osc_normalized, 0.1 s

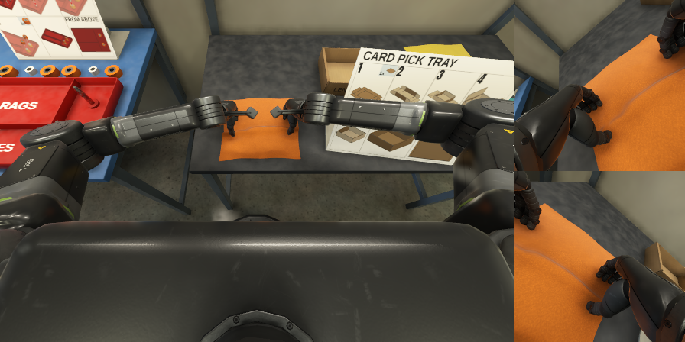R 482 -113 15, 1 7 -100, 99 11 1, 52, tips 15 12 125, 21 79 126, 4 79 125, -13 80 121, -27 82 109. L 475 85 15, 1 -7 -100, -100 3 -1, 52, tips 15 -12 124, 21 -80 125, 4 -80 125, -12 -80 122, -28 -82 110. Base. Head 0 66. Camera 59 0 573, 39 0 -92, 0 -100 0

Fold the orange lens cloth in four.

[0.000, 0.000, 0.000, 0.000, 0.000, 0.000, 0.10, 0.001, 0.062, -0.005, 0.000, -0.033, -0.006, 0.000, -0.026, -0.005, 0.000, -0.025, 0.000, 0.000, -0.025, 0.000, -0.002, 0.002, 0.007, 0.000, 0.000, 0.000, 0.09, 0.006, -0.067, -0.004, 0.001, 0.033, 0.000, 0.000, 0.014, -0.005, 0.000, 0.025, 0.000, 0.000, 0.031, 0.000, 0.000, 0.000, 0.000, 0.000, 0.000]
